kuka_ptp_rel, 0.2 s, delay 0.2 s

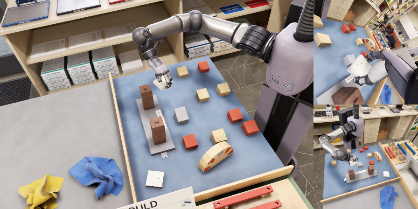R joints 142 88 49 89 -52 -94 -77, 389 -368 175, 0 0 -100, 13 99 0, 55, tips 13 5 104, 20 73 105, 5 73 105, -9 36 47. Torso joints 749. Base. Camera 900 216 868, -42 -54 -73, -71 70 -10

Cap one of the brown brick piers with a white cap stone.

PTP_REL {A1 -1.83, A2 -1.85, A3 -1.22, A4 -4.62, A5 0.82, A6 3.18, A7 0.40}
GRIP(39.6)
